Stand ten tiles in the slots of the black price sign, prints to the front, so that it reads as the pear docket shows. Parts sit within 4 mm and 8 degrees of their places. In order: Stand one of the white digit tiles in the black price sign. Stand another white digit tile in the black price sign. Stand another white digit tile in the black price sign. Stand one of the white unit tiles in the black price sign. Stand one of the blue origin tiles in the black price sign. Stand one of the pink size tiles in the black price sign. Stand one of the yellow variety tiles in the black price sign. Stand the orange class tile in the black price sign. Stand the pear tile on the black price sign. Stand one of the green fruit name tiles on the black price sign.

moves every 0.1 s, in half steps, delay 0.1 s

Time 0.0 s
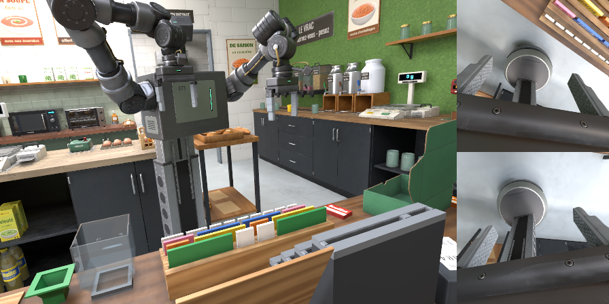C513 R460510463501600500424500435110e406437430 L545525466500600500424500435110e559450526

hold
R500496500 L500496500
R500488500e500488500 L500488500e500488500
R500476500e500476500 L500476500e500476500
R499464502e500462500 L500464500e500464500
R499454502e499456502 L499454502e500456500
R500444500e497450503 L499442502e496448501
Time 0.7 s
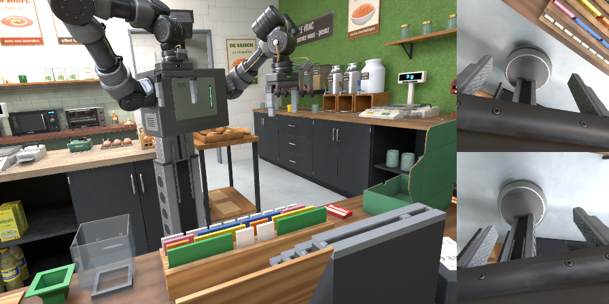C513 R460506463501600500424500435110e406433430 L545521466500600500424500435110e559446526

R500448500e499452502 L500446500e498450501
R499450502e499454502 L500452500e498454499
R500456500e500456500 L500458500e500458500
R500456500e500456500 L500458500e500456500
R500456500e501456498 L500456500e500456500
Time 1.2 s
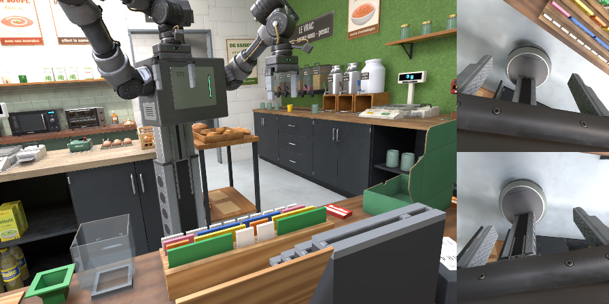C513 R460493463501600500424500435110e405421431 L545508466500600500424500435110e559434526

R500454500e500454500 L499454502e500454500
R500458500e501456498 L499456502e500456500
R500456500e500456500 L500456500e500456500
R499456502e500456500 L500456500e500456500
R500454500e500454500 L500456500e500456500
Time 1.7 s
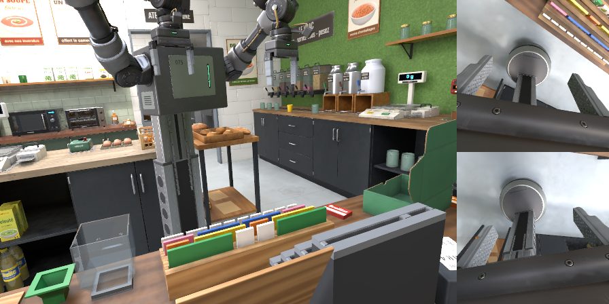C513 R460482463501600500424500435110e405410431 L545497466500600500424500435110e559422527

R500456500e500456500 L500454500e500456500
R500458500e501458498 L500456500e500458500
R499456502e500456500 L500456500e500456500
R499456502e500456500 L499456502e500456500
R500456500e500456500 L500458500e500456500
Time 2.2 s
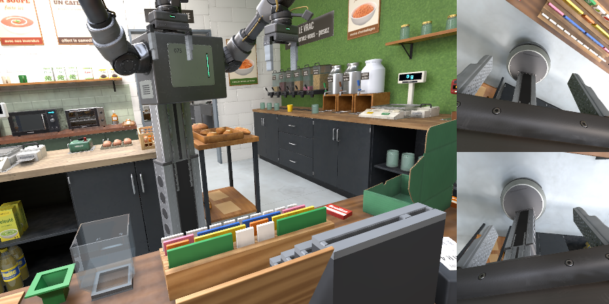C513 R460471463501600500424500435110e405399431 L545486466500600500424500435110e559411526

R500466500e503460497 L499466502e502462499
R500476500e504468495 L500476500e505470497
R500488500 L500488500
hold
hold
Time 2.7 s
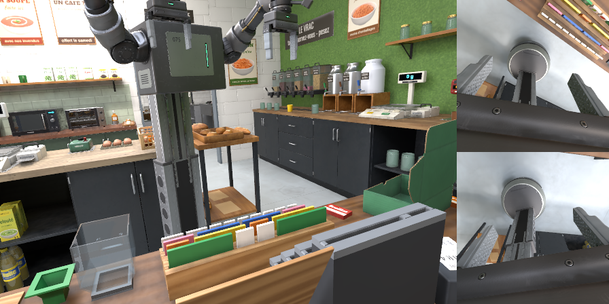C513 R460464463501600500424500435110e406391430 L545478466500600500424500435110e559403526

hold
hold
hold
B503500495
B508500484
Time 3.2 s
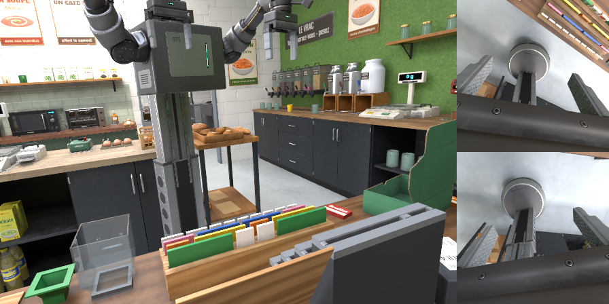C513 R460464463501600500424500435110e406391430 L545478466500600500424500435110e559403526

B513500471
R500502494 L498502491 B519499459
B525499449
B529498441
R497500495 B533498433
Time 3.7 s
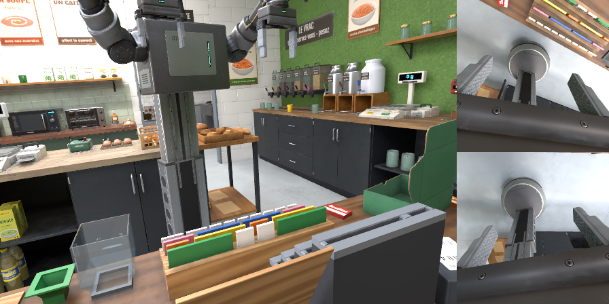C513 R454463456500600499417500445110e396391429 L539478449500600500417500444110e559403507

B535498427
L498498499 B537497423
B538497420
B539497421
B537497425
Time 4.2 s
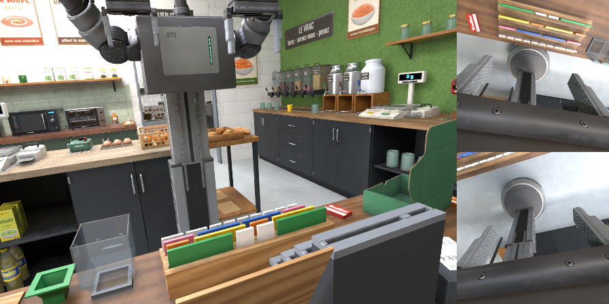C513 R436463441500600499405500469110e372391431 L516478412500600500405500469110e551403462

B535497428
B532498435
B528498444
B523499453
L503498505 B518499462
